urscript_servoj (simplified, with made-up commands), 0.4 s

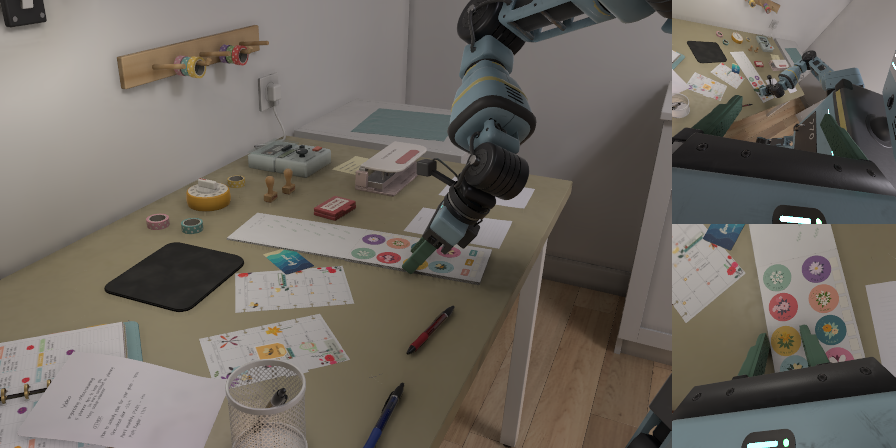R joints 53 72 -92 126 7 -78 -62, 309 -407 19, 41 -40 -82, -62 -78 7, 44. L joints 95 35 -31 105 -56 86 6, 387 93 581, -18 -87 -45, -91 -2 41, 110. Torso joints 470. Camera 718 470 527, -27 -87 -42, -95 30 0
right: servoj([0.9190, 1.2486, -1.5971, 2.2028, 0.1137, -1.3637, -1.0784])
right: rq_move(154)
left: servoj([1.6556, 0.6069, -0.5360, 1.8316, -0.9753, 1.4972, 0.0980])
left: rq_move(0)
set_torso([0.470])

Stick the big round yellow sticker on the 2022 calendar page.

right: servoj([0.9135, 1.2515, -1.5981, 2.1872, 0.1139, -1.3259, -1.0693])
right: rq_move(171)
left: servoj([1.6606, 0.6033, -0.5383, 1.8299, -0.9773, 1.4967, 0.1005])
